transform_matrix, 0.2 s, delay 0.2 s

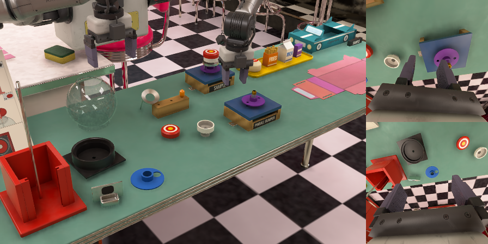R 514 -223 303, 0 0 -100, 0 100 0, 94. L 527 186 135, -1 1 -100, 38 93 0, 46. Camera 1430 -679 731, -69 51 -52, 59 81 2
right matrix: -1.000 0.001 0.000 0.514 0.001 1.000 0.000 -0.223 0.000 0.000 -1.000 0.303; gripper: 0.094
left matrix: -0.925 0.380 -0.008 0.527 0.380 0.925 0.006 0.186 0.010 0.003 -1.000 0.135; gripper: 0.046

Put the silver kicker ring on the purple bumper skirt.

right matrix: -1.000 0.001 0.001 0.514 0.001 1.000 0.000 -0.223 -0.001 0.000 -1.000 0.303
left matrix: -0.954 0.298 -0.035 0.455 0.298 0.954 0.008 0.103 0.036 -0.003 -0.999 0.130; gripper: 0.074
